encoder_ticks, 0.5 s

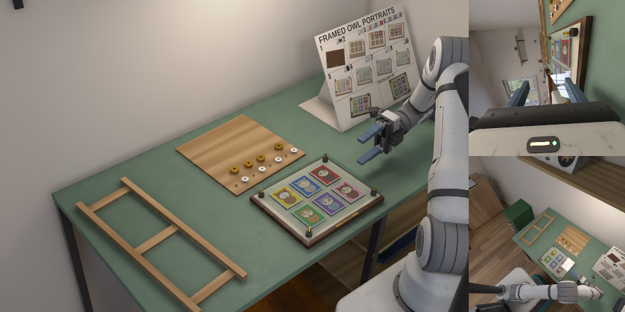R joints 44 47 99 44 105 -67, 446 -168 95, -5 98 -17, 1 -17 -99, 70. Torso joints 508. Base. Camera -319 810 1032, 63 -46 -63, -58 -81 0
2551,2587,3177,2546,3242,1282,70,508,0,0,2048

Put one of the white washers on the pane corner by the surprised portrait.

2553,2577,3175,2548,3254,1294,26,508,0,0,2048
